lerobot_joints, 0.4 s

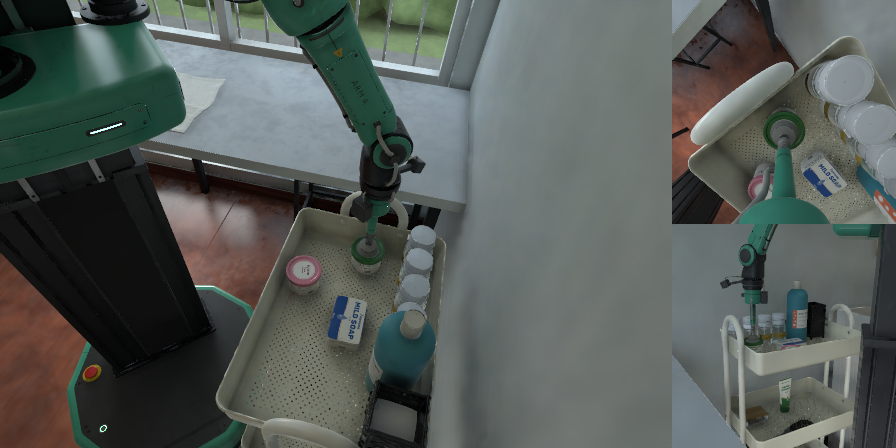R joints -70 68 22 60 0 30 149, 230 464 756, 0 0 -100, 98 19 0, 0. Torso joints 819. Camera 596 127 1388, -54 38 -75, 52 85 5
{"j1.pos": -69.7, "j2.pos": 67.9, "j3.pos": 22.3, "j4.pos": 59.6, "j5.pos": 0.3, "j6.pos": 30.1, "j7.pos": 148.7, "grip.pos": 0, "t1.pos": 818.9}

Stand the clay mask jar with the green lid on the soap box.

{"j1.pos": -69.7, "j2.pos": 61.7, "j3.pos": 22.9, "j4.pos": 64.0, "j5.pos": 0.3, "j6.pos": 31.3, "j7.pos": 148.8, "grip.pos": 0, "t1.pos": 819.0}
